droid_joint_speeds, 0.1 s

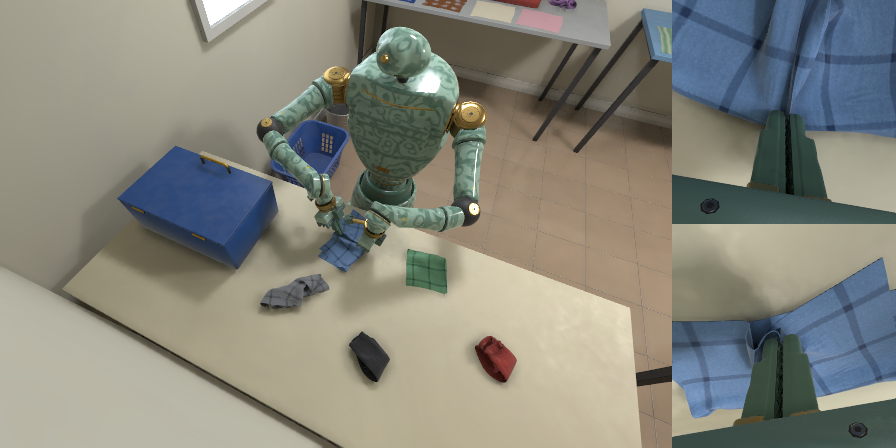R joints 94 29 -90 98 -115 76 -38, 534 -32 30, 5 39 -92, -99 10 -1, 2. L joints 78 22 -64 89 111 -120 4, 552 78 27, -2 -14 -99, -99 11 1, 2. Torso joints 203. Base. Camera 1087 205 960, -51 -23 -83, -43 90 1

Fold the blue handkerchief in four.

[0.00, 0.00, 0.00, -0.01, 0.01, 0.00, -0.01, 0.97, 0.00, -0.01, -0.01, 0.00, 0.00, 0.00, 0.00, 0.97, 0.000, 0.000, 0.000, 0.00]
